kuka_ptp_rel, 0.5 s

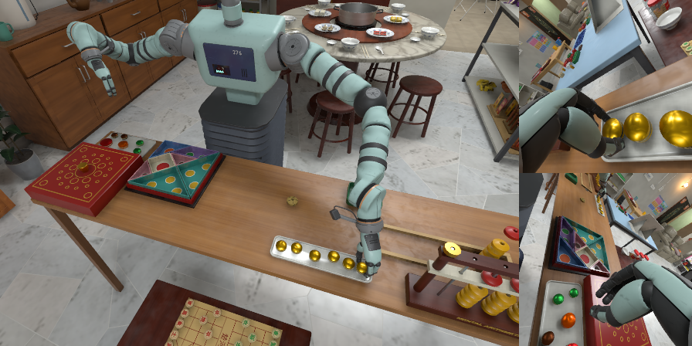R joints -13 62 52 127 -113 115 113, 298 -403 221, -1 0 -100, 63 77 -1, 12, tips 13 27 104, 18 52 105, 3 52 105. L joints 56 73 -63 61 76 -45 59, 598 560 19, 0 0 -100, -86 -50 0, 16, tips 13 -19 105, 13 -59 105, 5 -37 61. Torso joints 198. Base. Camera 1030 419 727, -68 -23 -70, -32 95 -1

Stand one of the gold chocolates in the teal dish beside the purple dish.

R: GRIP(12.1)
L: PTP_REL {A1 1.51, A2 3.64, A3 1.16, A4 4.40, A5 2.48, A6 -3.99, A7 0.51}
L: GRIP(1.3)
L: SET_thumb({thumb_x 0.0, thumb_y -2.1, thumb_z -0.1})
L: SET_index({index_x 0.0, index_y 2.1, index_z -0.1})
L: SET_middle({middle_x 0.1, middle_y -0.1, middle_z -4.0})
